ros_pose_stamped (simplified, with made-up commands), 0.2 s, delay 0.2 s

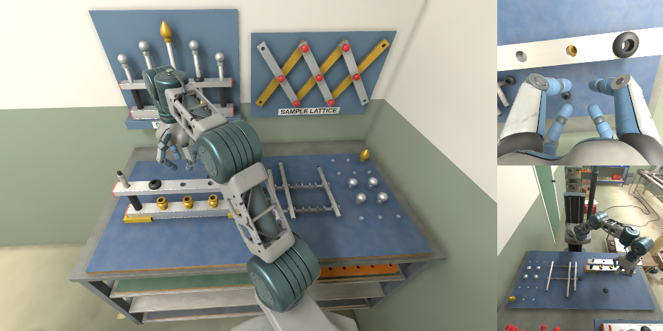R 579 335 198, 0 0 -100, 78 62 0, 48, tips 0 -33 157, 34 0 157, 0 33 157, -34 0 157. Base. Head -4 43. Camera 23 158 684, 73 -5 -68, -6 -100 0
pose: {position: {x: 0.5793, y: 0.3354, z: 0.1977}, orientation: {x: -0.435, y: -0.901, z: 0.002, w: 0.001}}
gripper: {position: 0.0478}
thumb: {thumb_x: 0.0000, thumb_y: -0.0334, thumb_z: 0.1571}
index: {index_x: 0.0336, index_y: 0.0000, index_z: 0.1573}
middle: {middle_x: 0.0000, middle_y: 0.0334, middle_z: 0.1571}
ring: {ring_x: -0.0336, ring_y: 0.0000, ring_z: 0.1571}
base: {forward: 0.0000, left: 0.0000, turn_left: 0.000}
head: {pan: -0.064, tilt: 0.749}

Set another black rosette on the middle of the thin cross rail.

pose: {position: {x: 0.6351, y: 0.2881, z: 0.1354}, orientation: {x: -0.540, y: -0.842, z: 0.002, w: -0.001}}
gripper: {position: 0.0477}
thumb: {thumb_x: 0.0000, thumb_y: -0.0337, thumb_z: 0.1572}
index: {index_x: 0.0335, index_y: 0.0000, index_z: 0.1573}
ring: {ring_x: -0.0337, ring_y: 0.0000, ring_z: 0.1571}
base: {forward: 0.0000, left: 0.0000, turn_left: 0.001}
